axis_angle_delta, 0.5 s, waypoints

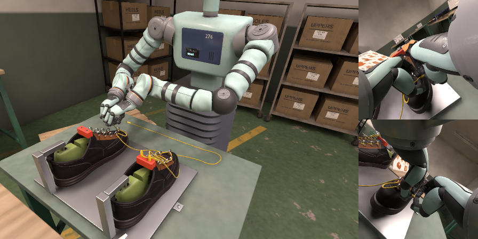R 499 -170 84, 49 25 -84, 84 13 53, 0, tips 16 32 91, 16 43 91, 6 38 52. L 497 -151 81, 23 -28 -93, -97 2 -25, 0, tips 15 -30 91, 16 -47 92, 5 -37 62. Base. Camera 927 361 491, -76 -41 -50, -50 86 6

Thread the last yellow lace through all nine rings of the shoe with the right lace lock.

right position: 0.0 0.0 0.0; gripper: 0.1; thumb: 0.0 0.5 -0.2; index: 0.0 -0.4 -0.3; middle: 0.0 0.0 0.0
left position: 0.0 0.0 0.0; thumb: 0.1 -1.1 -0.7; index: 0.2 1.3 -0.8; middle: 0.0 0.0 -0.3
base: 0.0 0.0 0.0
